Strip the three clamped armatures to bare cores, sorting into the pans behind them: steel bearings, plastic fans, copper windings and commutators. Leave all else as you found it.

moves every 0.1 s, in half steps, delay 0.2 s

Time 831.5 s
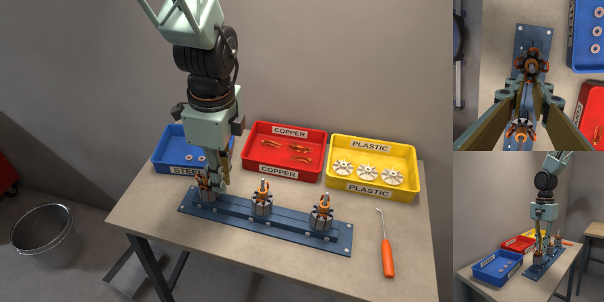C544 R489647379500600500533500594017e462465317

R501414502
R505404509499500503500
R514412523499500504500
R533446550500500506500
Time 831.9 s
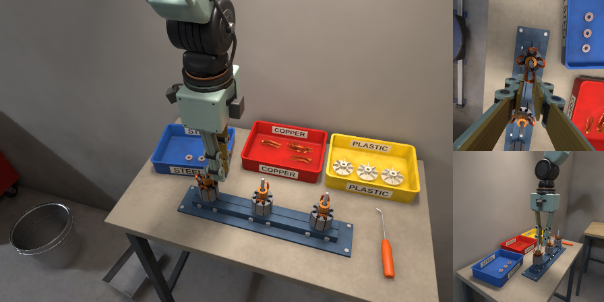C544 R489633379501600501533499594017e459459311

R549482575500500506500
R560518590500500506500
R561538592504500505500
R558550591508500504500
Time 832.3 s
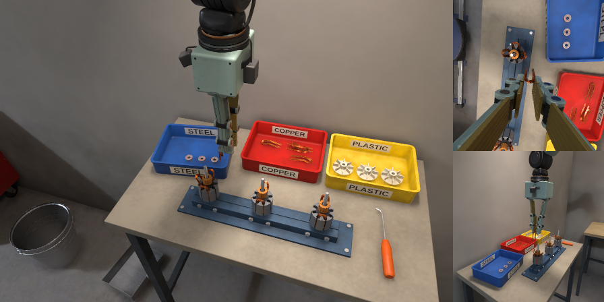C544 R497623391496600500533501594017e461458309

R558558589508500504500
R557564587508500504500
R554568586508500504500
R551572582507500502500
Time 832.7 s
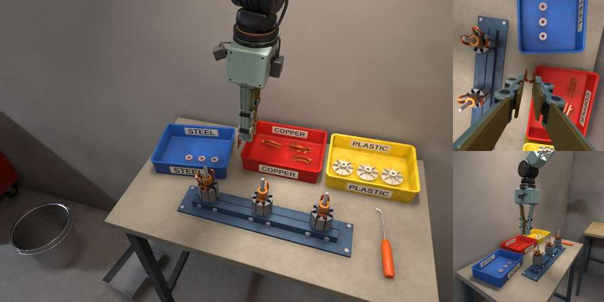C544 R508633409492600500533503595017e471476323

R550574579507500502500
R546578572507500502500
R540574561508500504500
R527562538
